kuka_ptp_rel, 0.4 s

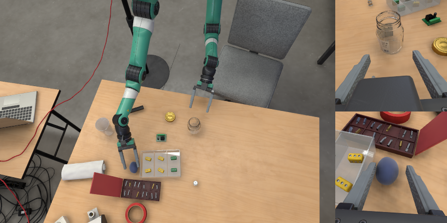R joints 53 42 40 -143 39 -48, 445 -645 37, 72 -33 -61, -42 -91 0, 56. L joints -39 16 87 16 -45 -19, 400 -190 72, 53 -69 -50, -79 -61 0, 80. Torso joints 201. Base. Camera 777 -520 1182, -38 15 -91, 55 83 -9

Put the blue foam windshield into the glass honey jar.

R: PTP_REL {A1 -0.09, A2 1.74, A3 -5.62, A4 3.41, A5 -3.03, A6 -4.16}
R: GRIP(56.1)
